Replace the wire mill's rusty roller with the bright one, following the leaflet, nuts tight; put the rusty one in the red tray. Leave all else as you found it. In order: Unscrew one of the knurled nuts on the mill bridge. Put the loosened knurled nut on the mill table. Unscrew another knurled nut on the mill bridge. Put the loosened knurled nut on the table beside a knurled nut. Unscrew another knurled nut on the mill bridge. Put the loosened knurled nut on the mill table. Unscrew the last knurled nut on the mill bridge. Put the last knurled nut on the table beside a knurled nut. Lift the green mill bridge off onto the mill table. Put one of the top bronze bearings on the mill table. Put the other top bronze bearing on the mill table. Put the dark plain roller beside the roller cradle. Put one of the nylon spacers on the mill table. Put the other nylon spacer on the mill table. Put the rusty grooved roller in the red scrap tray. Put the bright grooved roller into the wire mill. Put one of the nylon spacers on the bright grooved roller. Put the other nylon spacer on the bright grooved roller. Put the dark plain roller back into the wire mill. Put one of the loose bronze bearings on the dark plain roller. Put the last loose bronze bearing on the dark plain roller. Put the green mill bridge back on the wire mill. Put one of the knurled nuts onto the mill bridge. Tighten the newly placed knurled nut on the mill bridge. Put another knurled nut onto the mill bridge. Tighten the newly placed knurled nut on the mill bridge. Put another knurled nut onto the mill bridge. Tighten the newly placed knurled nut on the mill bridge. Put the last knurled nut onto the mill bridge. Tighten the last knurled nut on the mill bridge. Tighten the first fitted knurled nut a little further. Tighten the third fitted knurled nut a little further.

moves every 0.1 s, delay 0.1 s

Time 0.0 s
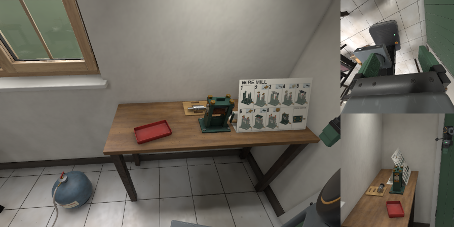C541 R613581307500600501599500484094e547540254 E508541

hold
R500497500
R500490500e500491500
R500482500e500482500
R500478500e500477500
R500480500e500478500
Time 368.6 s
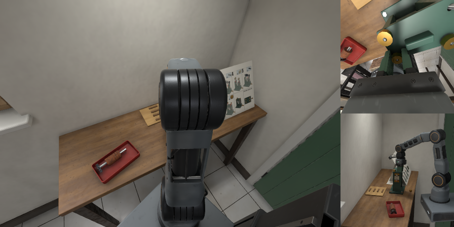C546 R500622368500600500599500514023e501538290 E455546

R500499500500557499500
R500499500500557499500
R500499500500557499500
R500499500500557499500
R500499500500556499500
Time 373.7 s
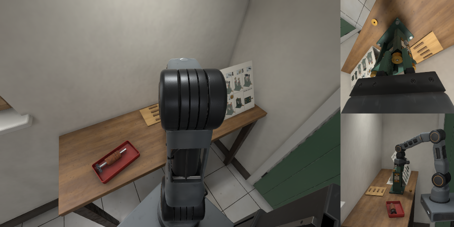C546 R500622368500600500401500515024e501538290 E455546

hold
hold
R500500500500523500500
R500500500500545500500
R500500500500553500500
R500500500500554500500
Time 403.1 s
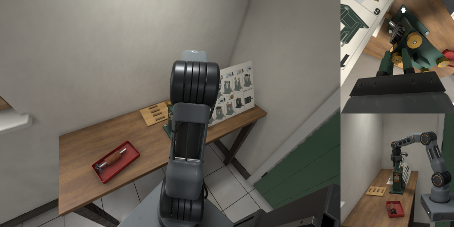C546 R516622391500600500460500408023e506546311 E455546

R500499500500556500500
R500499500501557500500
R500499500501554499510
R500499500500539499500
R500499500500523500500
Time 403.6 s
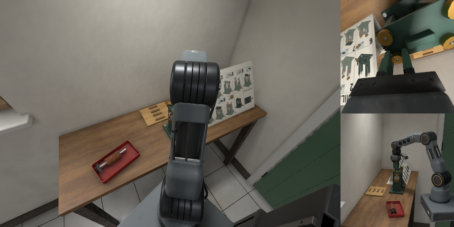C546 R516622391500600500401500483023e506546311 E455546

R500499500500510500500
hold
hold
hold
hold
R500500500500477500500
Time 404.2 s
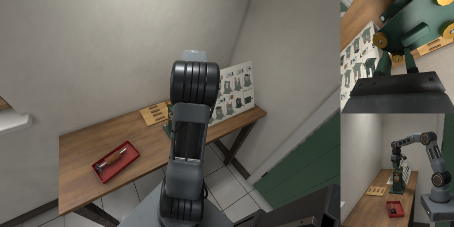C546 R516622391500600500400500497033e506546311 E455546

R500500500500454500500
R500500500500444500500
R500500500500444501500
R500500500500443501500
R500500500500443500500
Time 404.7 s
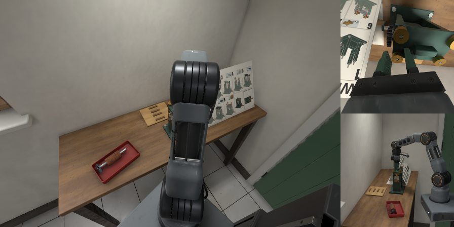C546 R516622391500600500436500423033e506546311 E455546

R500500500500443500500
R500500500499444500500
R500500500499444500500
R499500500500444501500
R500500500500444501500
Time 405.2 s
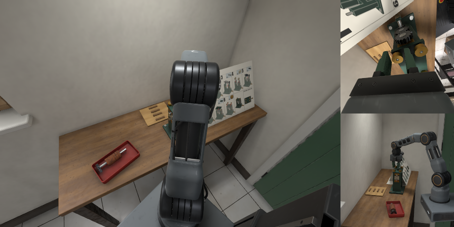C546 R516622391500600500534500406033e506546311 E455546

R501500500500443500500
R500500500500443500500
R499500500500443500500
R500500500499444500500
R500500500499444500500
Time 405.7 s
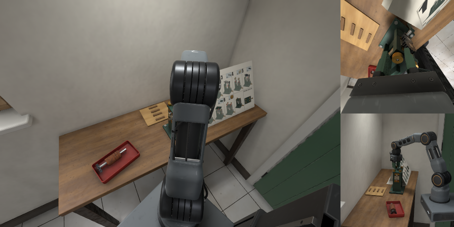C546 R516622391500600500598500482033e506546311 E455546

R500500500500444500500
R500500500500443501500
R500499500500443500500
R500500500500443500500
R500500500500444500500
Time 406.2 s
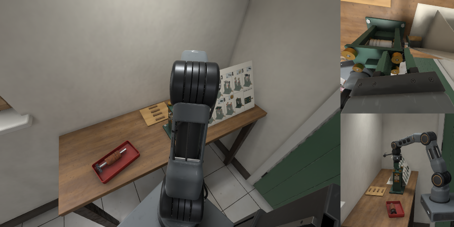C546 R516622391500600500565500576033e506546311 E455546

R500500500499444500500
R500500500499444500500
R500500500500443501500
R500500500500443501500
R500500500500444500500
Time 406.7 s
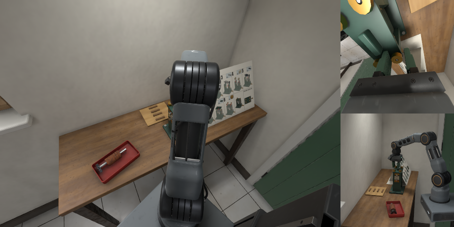C546 R516622391500600500467500594033e506546311 E455546

R500500500500444500500
R500500500500446500467
R500500500500460500500
R500500500500477500500
R500500500500491500500
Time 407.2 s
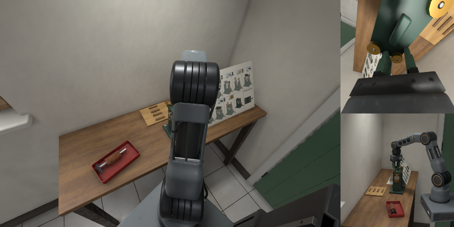C546 R516622391500600500407500536033e506546311 E455546

hold
R499499500500500500500
hold
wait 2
R499499500500523500500
R499500500500546500500
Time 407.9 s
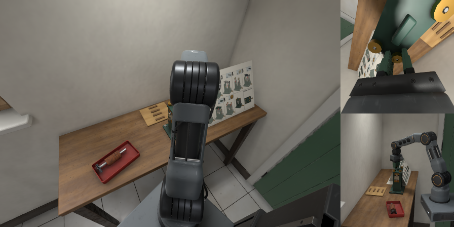C546 R516622391500600500406500534023e506546311 E455546

R499500500500556500500
R499500500500557500500
R499500500500557500500
R499499500500557499500
R499499500500558499500
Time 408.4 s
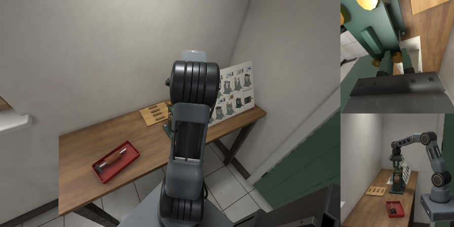C546 R516622391500600500479500598023e506546311 E455546

R499500500501558499500
R499499500501557500500
R499499501500557500500
R499499501500558500500
R499499501500557500500
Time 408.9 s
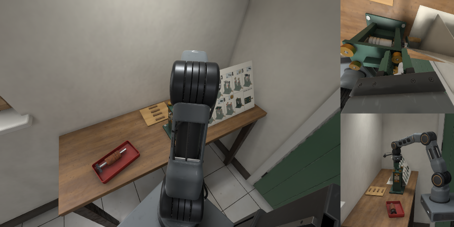C546 R516622391500600500574500567023e506546311 E455546

R499499501501557499500
R499499501500557499500
R500499501500557499500
R500499501501557499500
R500499501501558499500
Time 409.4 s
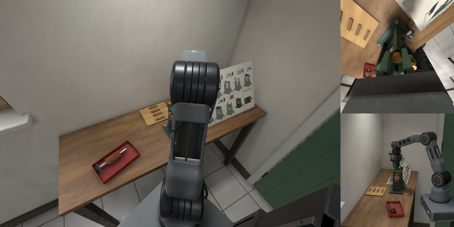C546 R516622391500600499596500471023e506546311 E455546

R500499501500558499500
R500499501500557499500
R500499501500556499500
R500499501500556499500
R500499501500557499500
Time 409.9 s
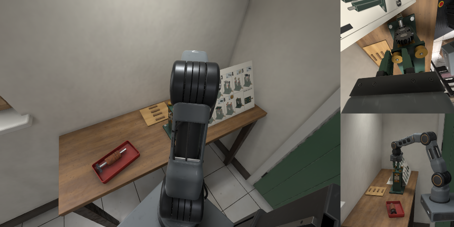C546 R516622391499600500523500403023e506546311 E455546

R500499500500557499500
R500499500500557499500
R500499500500556499500
R500499500500556499500
R500499500500557499500
